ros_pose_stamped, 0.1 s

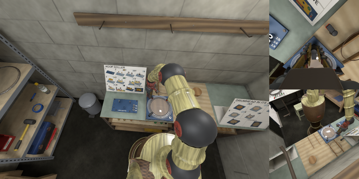R 570 137 808, -6 -9 -99, 80 -60 0, 20. Base. Camera 45 206 1811, 49 9 -87, 17 -98 0
pose: {position: {x: 0.5697, y: 0.1366, z: 0.8083}, orientation: {x: 0.893, y: 0.447, z: -0.047, w: 0.026}}
gripper: {position: 0.0199}
base: {forward: 0.0000, left: 0.0000, turn_left: 0.000}

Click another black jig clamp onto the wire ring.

pose: {position: {x: 0.5698, y: 0.1373, z: 0.8085}, orientation: {x: 0.893, y: 0.447, z: -0.046, w: 0.026}}
gripper: {position: 0.0300}
base: {forward: 0.0002, left: 0.0000, turn_left: 0.000}
